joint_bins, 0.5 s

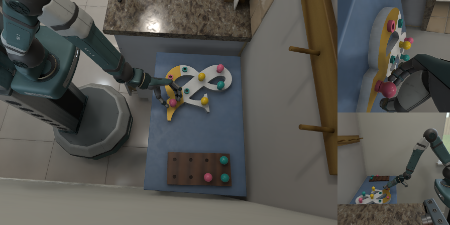R joints 2 28 132 -40 -65, 595 -39 55, 55 -56 -62, 71 70 0, 37, tips 15 21 124, 24 73 126, 6 73 125. Torso joints 550. Base. Camera 633 -366 895, -5 31 -95, 99 16 0

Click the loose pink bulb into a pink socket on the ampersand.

131 106 114 187 183 34 128 139 128 128 118 128 128 118 128 128 128 128 128
